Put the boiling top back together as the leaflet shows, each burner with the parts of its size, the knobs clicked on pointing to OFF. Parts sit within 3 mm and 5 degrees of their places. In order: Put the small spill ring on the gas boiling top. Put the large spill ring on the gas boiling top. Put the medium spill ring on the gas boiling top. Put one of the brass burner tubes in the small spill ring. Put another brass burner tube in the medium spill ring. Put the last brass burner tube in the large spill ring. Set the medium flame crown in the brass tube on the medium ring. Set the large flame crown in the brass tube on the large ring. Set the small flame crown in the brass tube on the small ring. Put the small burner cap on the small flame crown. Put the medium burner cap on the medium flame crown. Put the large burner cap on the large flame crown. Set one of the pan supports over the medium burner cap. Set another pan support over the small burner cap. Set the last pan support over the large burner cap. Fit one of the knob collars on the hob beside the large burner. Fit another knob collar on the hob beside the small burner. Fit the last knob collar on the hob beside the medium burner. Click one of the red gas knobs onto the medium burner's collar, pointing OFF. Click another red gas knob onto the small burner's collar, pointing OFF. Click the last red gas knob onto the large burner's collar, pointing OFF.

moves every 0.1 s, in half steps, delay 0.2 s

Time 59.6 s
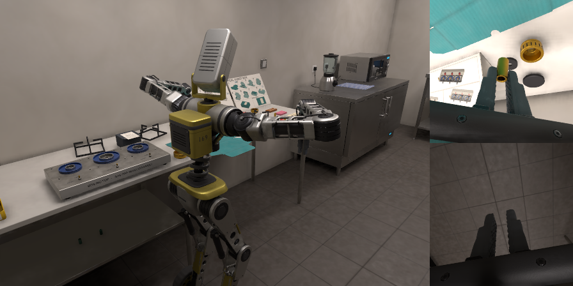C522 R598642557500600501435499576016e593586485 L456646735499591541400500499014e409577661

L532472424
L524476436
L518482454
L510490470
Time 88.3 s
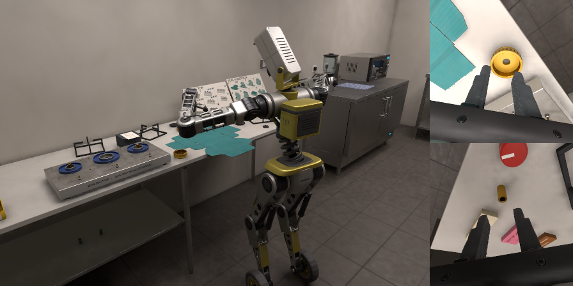C522 R635660794504592539401500512034e663592710 L468643641490599502478500402030e468610572

R500504502502500500500 L576494506498500488500e494498526
L556496504e496494520
L536496504500500494500e498494516
L518498502e498492504
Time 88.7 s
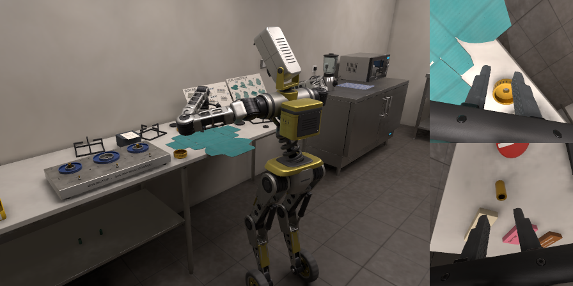C522 R635663796505591541401499513034e662593710 L487641642498600500478500402030e466609577

hold
hold
R496516500
R492534498
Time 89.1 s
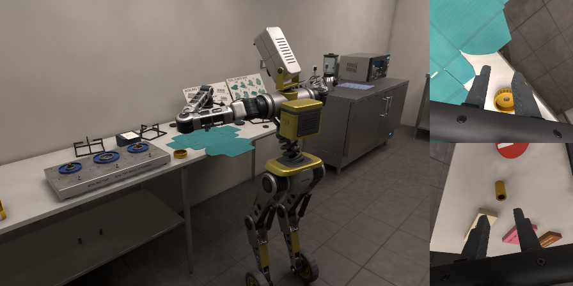C522 R635662796505591541401499513034e662593710 L490641643500600500478500402030e466608578

R494540498
R498534498
R498526500
R500520500
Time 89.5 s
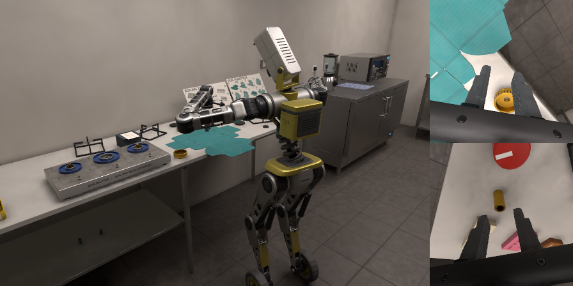C522 R634668796505591541401500513034e660596711 L490641643500600500478500402030e466608578

R500510500
R500504500
hold
R500500500500500500466
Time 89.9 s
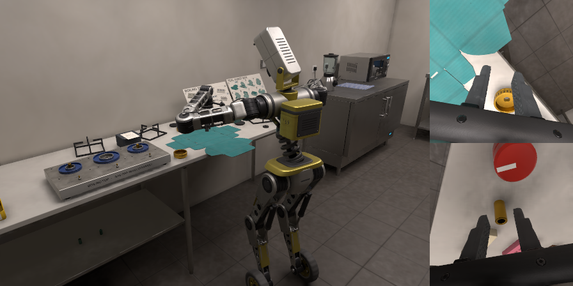C522 R634673796505591541401499513034e659598711 L490641643500600500478500402030e466608578

hold
hold
hold
hold
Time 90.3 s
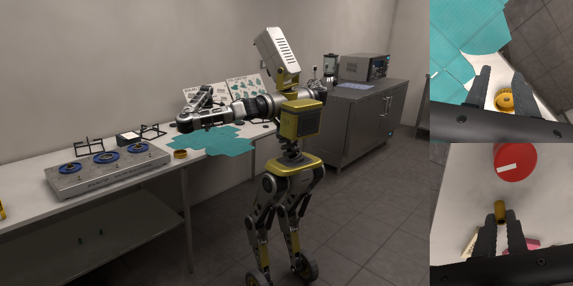C522 R634673796505591541401499513014e659598711 L490641643500600500478500402030e466608578

hold
R506480496
R516458490
R534440482
R552430474
R562426468
